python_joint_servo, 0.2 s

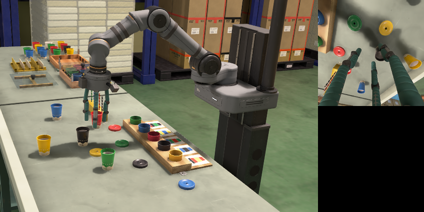R joints -27 32 45 79 -21 65 -1, 647 11 100, 2 -5 -100, 34 94 -4, 64. Torso joints 787. Base. Camera 1111 1427 706, -44 -83 -34, -89 44 6
arm.servo_j([-0.465, 0.562, 0.780, 1.371, -0.369, 1.127, -0.022])
arm.gripper.move(0.064)
torso.move(0.787)
base.move(0.000, 0.000, 0.000)

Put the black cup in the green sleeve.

arm.servo_j([-0.330, 0.417, 0.913, 1.108, -0.375, 1.311, -0.103])
